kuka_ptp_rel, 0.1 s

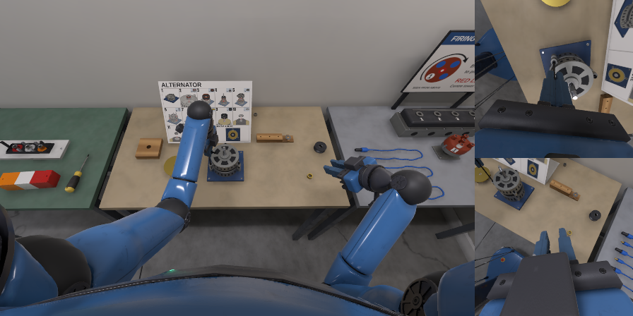R joints 29 -3 136 40 -103 -54, 457 -264 306, 60 38 -70, 65 -74 16, 20. L joints -7 24 87 0 -110 -99, 567 158 176, 0 0 -100, 96 -27 0, 4. Torso joints 826. Base. Camera 99 5 888, 53 4 -84, 8 -100 0

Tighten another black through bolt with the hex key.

L: PTP_REL {A1 0.00, A2 0.02, A3 -0.03, A4 -0.03, A5 0.03, A6 11.80}
L: GRIP(0.1)
